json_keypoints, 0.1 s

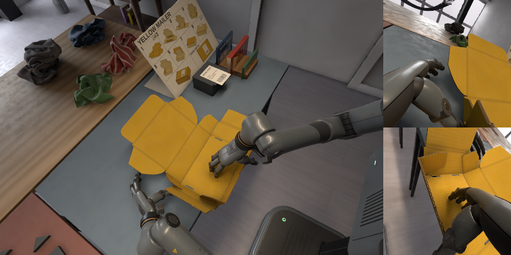R 431 -13 26, -20 -11 -97, 74 63 -22, 96, tips 18 -26 116, 30 116 116, 6 123 114, -19 115 116. L 630 173 43, 11 -86 -50, -98 -17 8, 96, tips 18 30 110, 31 -123 112, 6 -124 113, -20 -127 108. Base. Camera 328 303 794, 36 -42 -83, -84 -53 -10
{"right": {"points": [455.1, -0.3, 143.2, 387.7, -49.7, 39.4, 474.1, 23.3, 13.4], "thumb": [18.3, -25.5, 115.9], "index": [30.3, 116.4, 116.0], "middle": [5.6, 123.4, 114.3], "ring": [-18.8, 114.9, 116.2]}, "left": {"points": [617.6, 275.9, 103.3, 573.3, 163.4, 47.3, 687.3, 182.6, 38.6], "thumb": [18.1, 30.4, 110.5], "index": [31.0, -123.1, 112.3], "middle": [5.6, -124.2, 113.4], "ring": [-20.1, -126.7, 107.8]}, "base": [0.0, 0.0, 0.000]}

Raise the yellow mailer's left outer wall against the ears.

{"right": {"points": [459.1, 0.4, 130.9, 387.1, -51.0, 31.2, 471.0, 22.7, 0.0], "thumb": [16.8, -22.5, 117.3], "index": [30.6, 116.4, 116.0], "middle": [5.6, 118.2, 116.9], "ring": [-18.4, 114.1, 116.6]}, "left": {"points": [628.5, 267.1, 101.4, 573.6, 158.3, 47.4, 689.0, 166.3, 38.7], "thumb": [19.0, 32.0, 108.4], "index": [31.2, -123.2, 112.1], "middle": [5.6, -124.3, 113.3], "ring": [-20.1, -124.7, 109.8]}}
